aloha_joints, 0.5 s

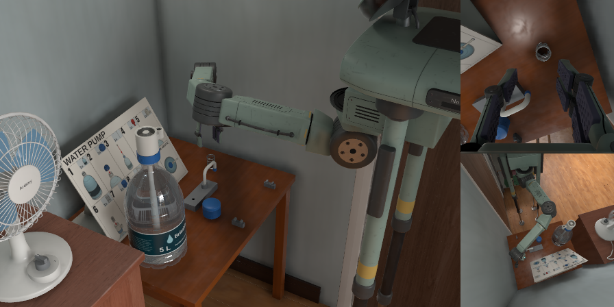R joints -21 98 106 80 79 76 -31, 790 -181 127, -1 0 -100, -44 -90 0, 54. Torso joints 598. Base. Camera -138 1087 1124, 46 -69 -56, -84 -55 -1
[-0.359, 1.703, 1.847, 1.398, 1.382, 1.332, -0.539, 0.45, 0.598, 0.000, 0.000, 0.000]

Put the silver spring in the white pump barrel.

[-0.304, 1.640, 1.890, 1.339, 1.427, 1.275, -0.611, 0.45, 0.598, 0.000, 0.000, 0.000]
